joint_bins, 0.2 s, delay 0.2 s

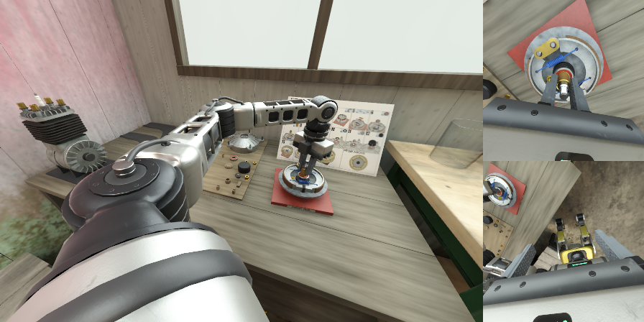R joints 163 -9 -133 52 -7 109 -135, 340 25 488, 0 0 -100, 0 -100 0, 110. L joints 85 55 -83 79 87 -93 26, 508 354 103, 0 0 -100, 3 -100 0, 23. Torso joints 356. Base. Head 60 35. Camera 84 76 447, 42 71 -57, 86 -51 0

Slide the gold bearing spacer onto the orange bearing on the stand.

128 128 128 129 128 128 128 255 128 128 128 129 128 128 128 87 128 128 128 128 128 128
